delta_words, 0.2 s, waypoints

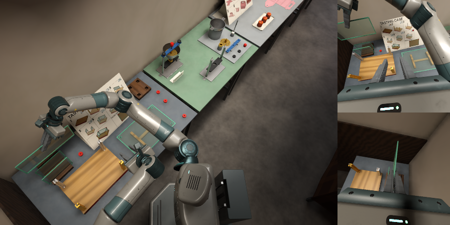R -538 1095 391, -45 76 -47, -76 -4 65, 4. L -137 1083 379, -51 71 49, 69 0 72, 45. Base. Camera 1437, 5 87 48, 100 -6 0

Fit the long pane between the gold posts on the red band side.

R right 66 up 4 near 17 tipright 1 close 4 L right 0 tipaway 0
